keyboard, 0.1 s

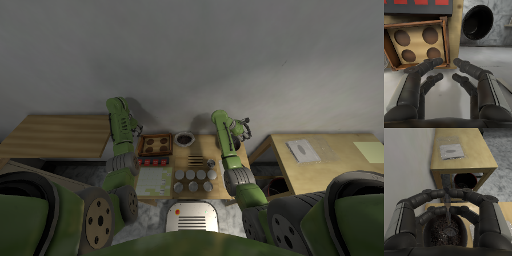R 338 660 416, 79 61 -1, 0 0 -100, 5, tips 18 -12 130, 18 9 129, -18 9 129, -18 -10 130. L -365 703 448, 0 100 0, -100 0 1, 19, tips 18 17 146, 18 -17 146, -18 -17 147, -18 17 146. Base. Head 0 55. Camera 852, 0 82 57, 100 0 0

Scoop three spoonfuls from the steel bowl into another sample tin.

R> d5 f19 w2 j1 x3
